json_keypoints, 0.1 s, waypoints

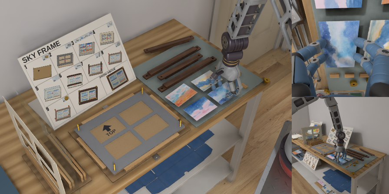R 547 -357 837, 0 0 -100, 94 -34 0, 55, tips 18 -35 146, 18 36 147, -18 36 147, -18 -38 146. Base. Camera 273 751 1919, 35 -60 -72, -86 -50 0
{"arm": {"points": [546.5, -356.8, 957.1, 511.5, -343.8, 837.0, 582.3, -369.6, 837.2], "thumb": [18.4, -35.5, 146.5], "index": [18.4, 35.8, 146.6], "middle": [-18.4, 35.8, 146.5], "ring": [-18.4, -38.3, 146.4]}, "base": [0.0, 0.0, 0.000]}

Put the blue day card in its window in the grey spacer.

{"arm": {"points": [585.8, -305.4, 977.9, 557.2, -295.3, 857.9, 613.9, -315.8, 857.8], "thumb": [18.4, -30.2, 145.9], "index": [18.4, 26.0, 145.3], "middle": [-18.4, 26.0, 145.3], "ring": [-18.4, -27.5, 145.2]}, "base": [0.0, 0.1, 0.000]}
